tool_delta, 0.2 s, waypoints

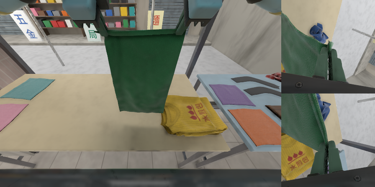R 121 65 346, 0 76 64, 0 -64 76, 4. L -113 68 342, 1 77 64, 1 -64 77, 4. Base. Head 0 45. Camera 1398, 0 71 71, 100 0 0

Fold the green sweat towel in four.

R497502501500500500496 L499502501500501500497 B490509507 E500500
